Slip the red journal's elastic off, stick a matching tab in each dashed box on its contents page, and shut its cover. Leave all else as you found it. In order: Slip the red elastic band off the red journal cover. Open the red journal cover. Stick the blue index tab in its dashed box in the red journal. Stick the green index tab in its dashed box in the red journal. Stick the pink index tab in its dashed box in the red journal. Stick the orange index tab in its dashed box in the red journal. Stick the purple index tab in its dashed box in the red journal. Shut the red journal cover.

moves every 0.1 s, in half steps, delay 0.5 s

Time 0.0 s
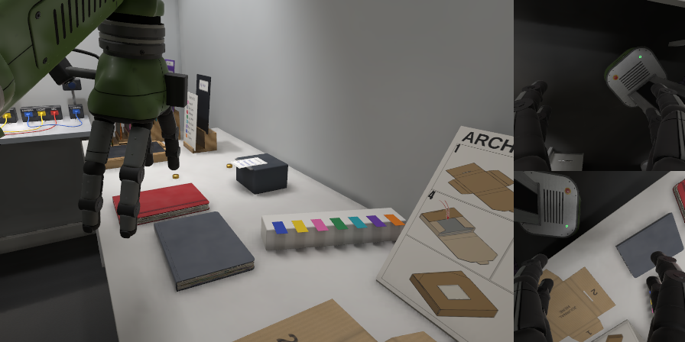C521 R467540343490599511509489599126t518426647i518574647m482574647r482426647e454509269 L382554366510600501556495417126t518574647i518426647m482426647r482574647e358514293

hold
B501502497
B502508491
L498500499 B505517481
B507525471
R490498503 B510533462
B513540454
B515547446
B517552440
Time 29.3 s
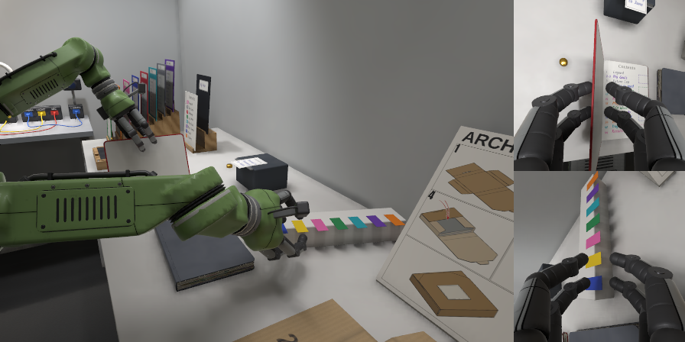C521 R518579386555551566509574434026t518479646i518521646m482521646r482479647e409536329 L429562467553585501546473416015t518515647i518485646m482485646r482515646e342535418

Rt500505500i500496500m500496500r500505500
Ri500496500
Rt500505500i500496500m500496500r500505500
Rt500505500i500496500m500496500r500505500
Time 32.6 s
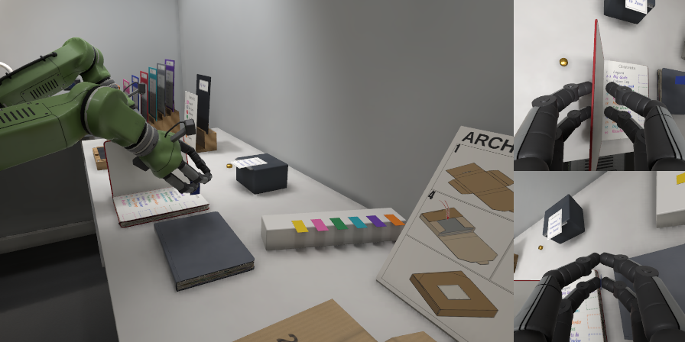C521 R467567421551566555532545416000t518495647i518508647m482508646r482495647e384530328 L429562467553585501546473416015t518515647i518485646m482485646r482515646e342535418

R470526490490490499500
R486514491494494500500
hold
hold
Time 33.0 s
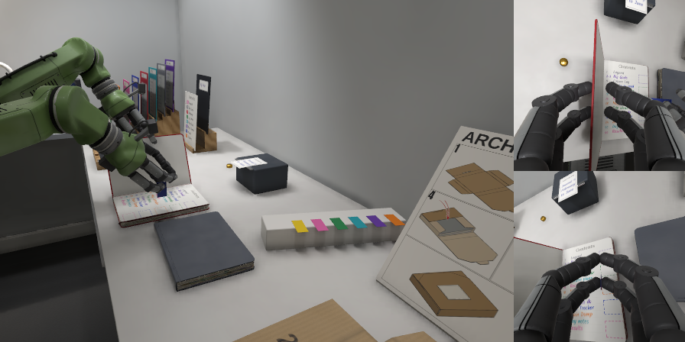C521 R446573427549571550540533415000t518495646i518507646m482508646r482495647e381530326 L429562467553585501546473416015t518515647i518485646m482485646r482515646e342535418

hold
R499506497496500499500
R498514493491500497500
R502516488487500494500
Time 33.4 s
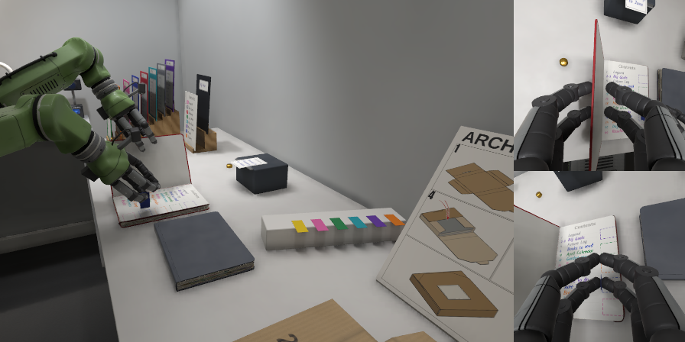C521 R441577425547573549545528415000t518494646i518507646m482508646r482495647e380530324 L429562467553585501546473416015t518515647i518485646m482485646r482515646e342535418

R506514483484500492500
R505514485482500490500
R503514491481500489500
R502516494482502490500i500497498
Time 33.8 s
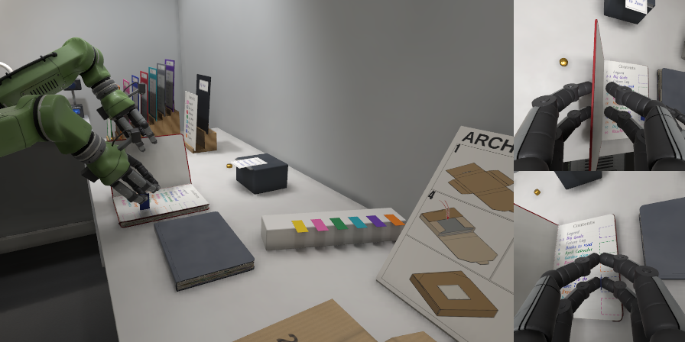C521 R442579425548574547545525414000t518494646i518507646m482508646r482495647e380530325 L429562467553585501546473416015t518515647i518485646m482485646r482515646e342535418

R499516496486502493500
R499512497489500494500
R498508499493500495500
R497514497
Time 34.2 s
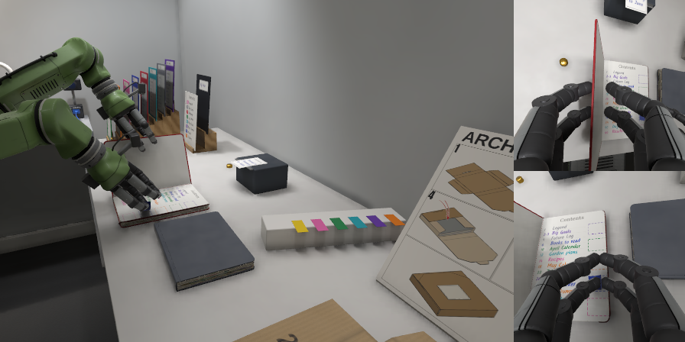C521 R443582422553576537546510412000t518494646i518507646m482508646r482495647e381531327 L429562467553585501546473416015t518515647i518485646m482485646r482515646e342535418

R499516497498500499500
R499516496
hold
hold
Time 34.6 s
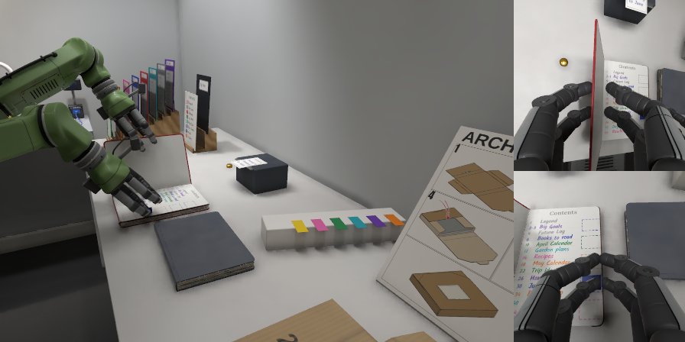C521 R443585422557577530546500411000t518495646i518508646m482508646r482496647e382531330 L429562467553585501546473416015t518515647i518485646m482485646r482515646e342535418

Ri500497499m500495498r500504499
R501512490t500496500i500502500m500500499r500498500
R504512489t500486501i500512501m500509500r500487501
R505512487t500480501i500518501m500515500r500480501
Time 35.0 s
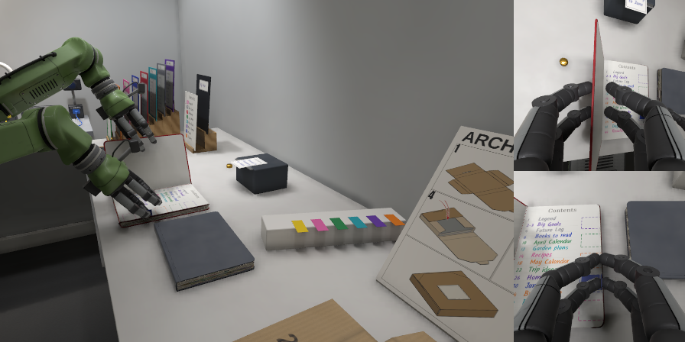C521 R443586422557576530546500411000t518495646i518508646m482509646r482496646e382532331 L429562467553585501546473416015t518515647i518485646m482485646r482515646e342535418

R503512486m500517501r500479502
R502510488m500517501r500478503
R502508488m500517501r500476504
R503506486i500501500m500517501r500474505
R502506488m500506501r500475506
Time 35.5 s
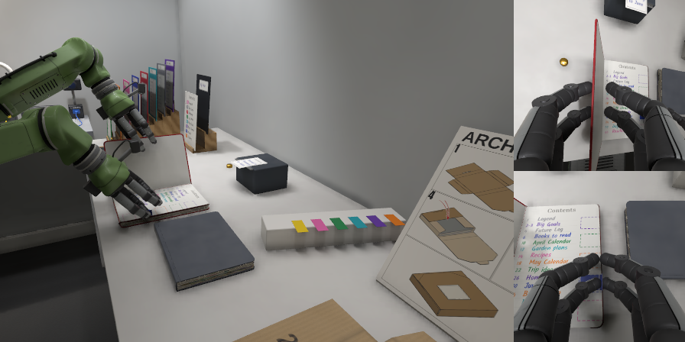C521 R444586421557577530546501411010t518487646i518513646m482511646r482493644e382532330 L429562467553585501546473416015t518515647i518485646m482485646r482515646e342535418

R503508492t500501500m500498500r500478505
R502508494m500495500r500480505
R502508494
R502506494
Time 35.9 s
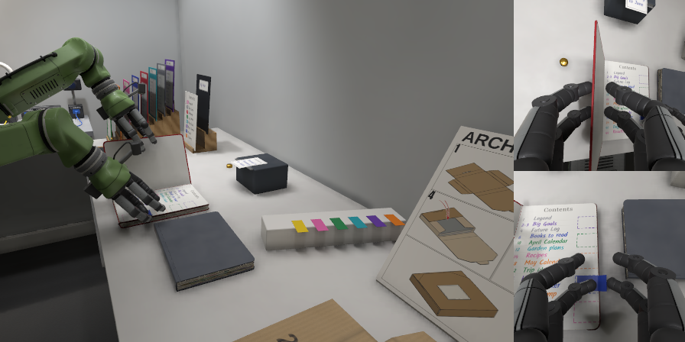C521 R444587419557577530546500411036t518474647i518526647m482526646r482483642e381532329 L429562467553585501546473416015t518515647i518485646m482485646r482515646e342535418

R502504494
R502502494m500499500r500488503
R502498494r500491503
R501494496r500494502
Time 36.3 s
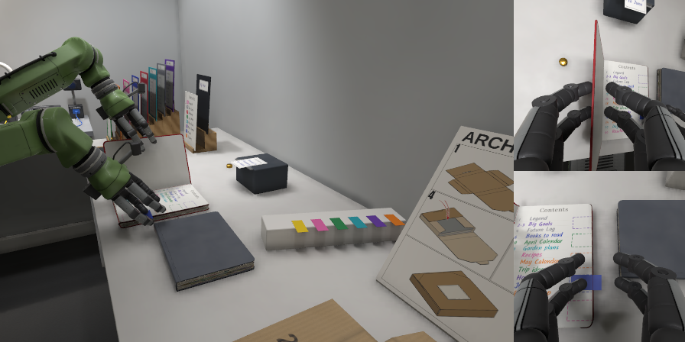C521 R445586418557577530546500411035t518475647i518526647m482527646r482473645e381531328 L429562467553585501546473415015t518515647i518485646m482485646r482515646e342535418

R499488502r500498501
R493488514r500505499
R486494523r500511498
R488504517r500511498
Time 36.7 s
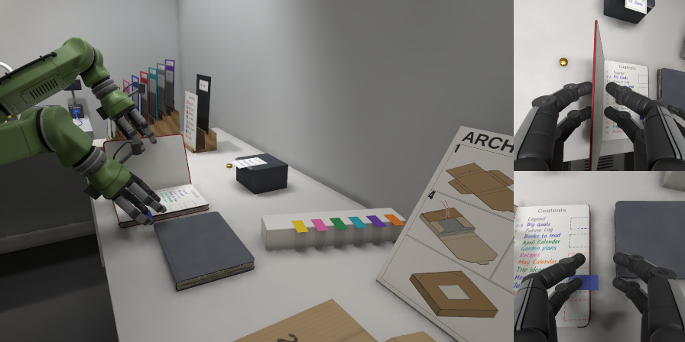C521 R446586417557577530546500411035t518475647i518526647m482526646r482466648e381531327 L429562467553585501546473416015t518515647i518485646m482485646r482515646e342535418

R494510506r500509498
R497516501 L499498497
R498518499
R499514497
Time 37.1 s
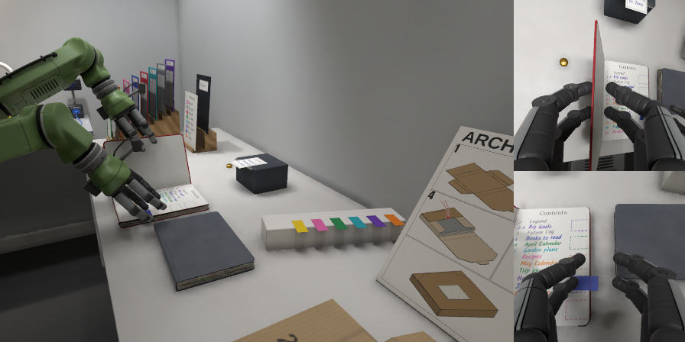C521 R445584419557577529546500411035t518475647i518526647m482525646r482464649e381531329 L429562467553585501546473416015t518515647i518485646m482485646r482515646e342535418

R499512496
R499500496
R500486494t500503500i500497500m500498500r500501501
R500464494t500502499i500497499r500501500
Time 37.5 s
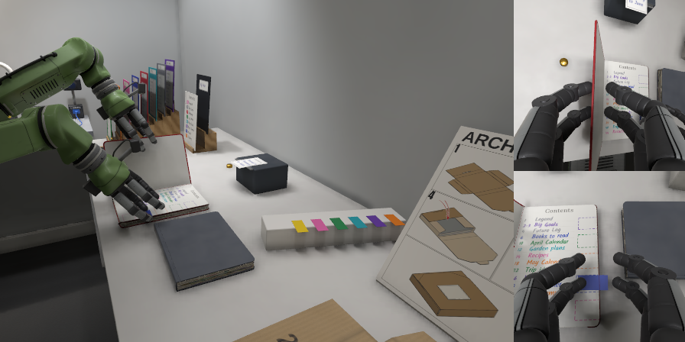C521 R444586421557577530546500411035t518475647i518526647m482525646r482475646e382532330 L429562467553585501546473416015t518515647i518485646m482485646r482515646e342535418

R502442494t500505498i500491497m500492498r500507498
R501432490t500509497i500487496m500487496r500512496
R504434489t500499500i500501500m500500501r500499500
R503458492t500501500i500499500m500498500r500502500
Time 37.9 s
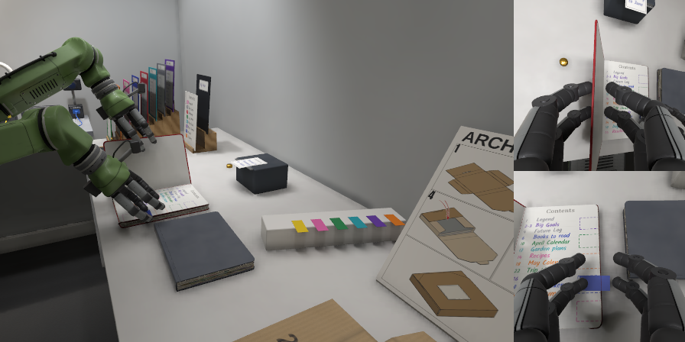C521 R444585421557577529546500411034t518476647i518525647m482525646r482475646e382531330 L429562467553585501546473416015t518515647i518485646m482485646r482515646e342535418

Rt500496502i500505502m500505502r500496502
Ri500502502r500498502
Rm500503501
Rr500499501
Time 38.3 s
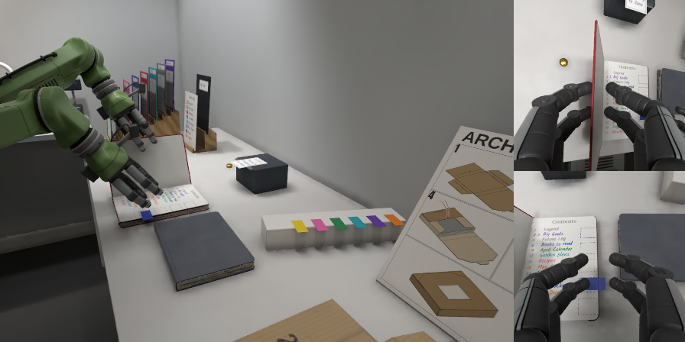C521 R444574419557577530546500411018t518482644i518516644m482516644r482483644e381528328 L429562467553585501546473416015t518515647i518485646m482485646r482515646e342535418

hold
hold
R499500496
hold
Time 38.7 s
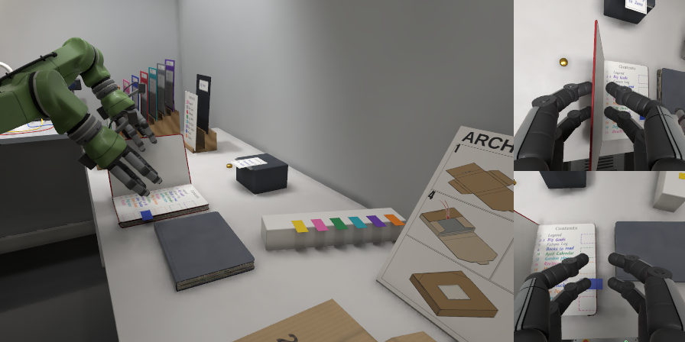C521 R445570419557577529546500411026t518479646i518521647m482520646r482479647e381527329 L429562467553585501546473416015t518515647i518485646m482485646r482515646e342535418

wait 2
R514494503506502500500e503510503 Le500498500
R532488505513506500500
R554484502516508501500
R574480494521510501500
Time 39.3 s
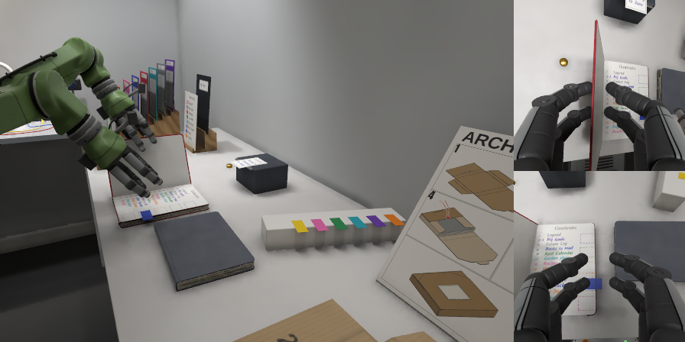C521 R445571419557577529546500411026t518479646i518521647m482521646r482479647e381527328 L429562467553585501546473416015t518515647i518485646m482485646r482515646e342535418

R592482479523512502500
R602484468521510501500
R607486461521510501500
R609492455521510501500
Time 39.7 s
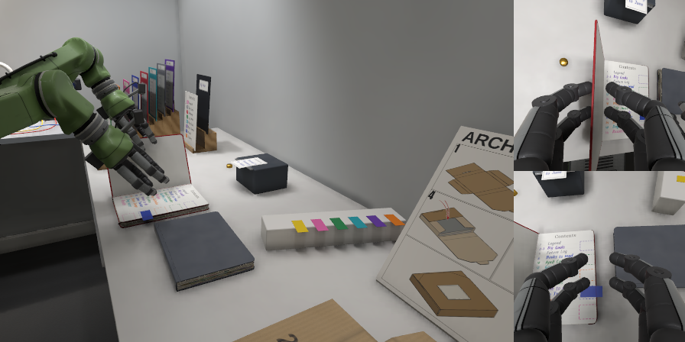C521 R451569419558575533543507410026t518479646i518521647m482521646r482479647e382529329 L429562467553585501546473416015t518515647i518485646m482485646r482515646e342535418

R609494453518508502500
R607494453518508502500
R607496453518508502500
R608500451518508502500
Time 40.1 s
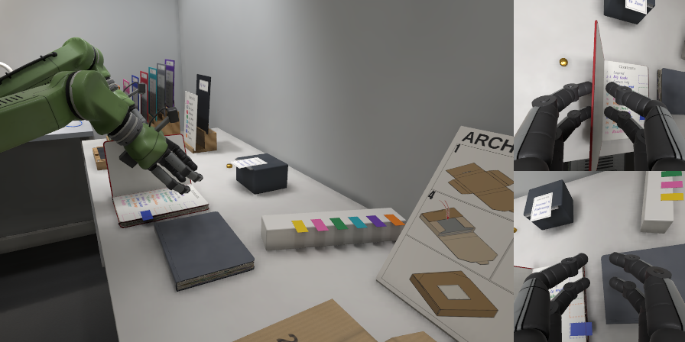C521 R473565414559570540536522409026t518479646i518521647m482521646r482479647e386530331 L429562467553585501546473416015t518515647i518485646m482485646r482515646e342535418

R607502453518508502500
R607504455518510502500
R607506455520510503500
R606510456522508503500
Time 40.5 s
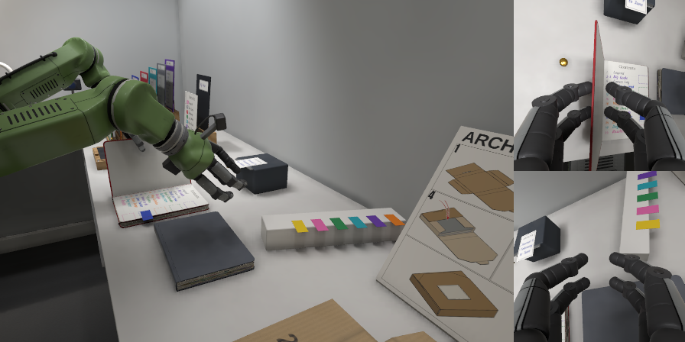C521 R499564403560565546529536411026t518479646i518521647m482521646r482479647e395530333 L429562467553585501546473416015t518515647i518485646m482485646r482515646e342535417

R607516459524508504500
R604522464525510507500
R593530471527510507500
R575534479527510507500
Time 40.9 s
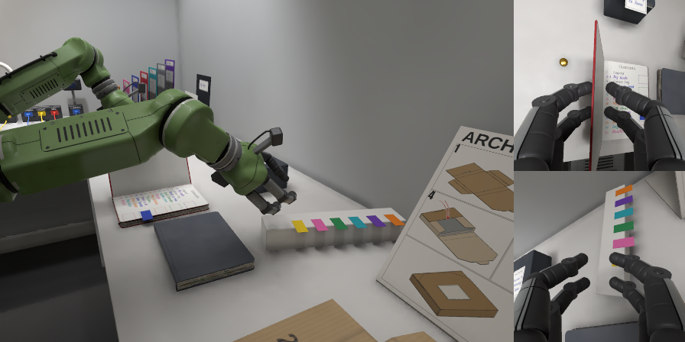C521 R520565395562560551523548415026t518479646i518521647m482521646r482479647e409530334 L429562467553585501546473416015t518515647i518485646m482485646r482515646e342535417

R546536490523508506500
R520532503520506505500
R504520506512504502500
hold
